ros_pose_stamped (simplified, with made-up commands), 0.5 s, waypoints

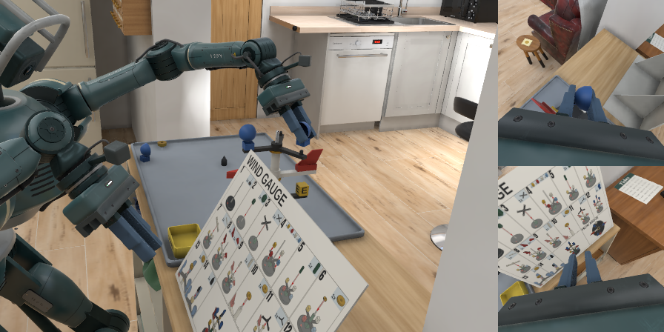R 403 -341 1046, 66 -12 -74, -17 -98 0, 16. L 662 56 1081, 52 -44 -73, -65 -76 -1, 22. Base. Camera 540 -933 1450, 0 91 -41, 100 2 4
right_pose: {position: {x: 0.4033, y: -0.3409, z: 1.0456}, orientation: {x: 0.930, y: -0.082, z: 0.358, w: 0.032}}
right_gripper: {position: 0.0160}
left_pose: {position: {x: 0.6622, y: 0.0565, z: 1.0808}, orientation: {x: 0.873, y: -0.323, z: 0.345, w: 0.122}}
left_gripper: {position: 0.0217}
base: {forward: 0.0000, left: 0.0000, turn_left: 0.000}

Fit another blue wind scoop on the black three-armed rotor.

left_pose: {position: {x: 0.6608, y: 0.0576, z: 1.0623}, orientation: {x: 0.873, y: -0.323, z: 0.341, w: 0.133}}
left_gripper: {position: 0.0000}
